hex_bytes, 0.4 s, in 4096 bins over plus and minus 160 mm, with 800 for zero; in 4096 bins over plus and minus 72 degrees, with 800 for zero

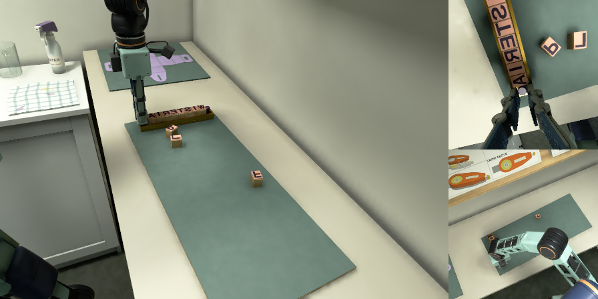R -197 426 705, 0 100 0, 40 0 -92, 16. Base. Camera 476, 3 60 80, 100 -5 0

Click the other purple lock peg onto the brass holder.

8007FF7E5800800800C57800800800
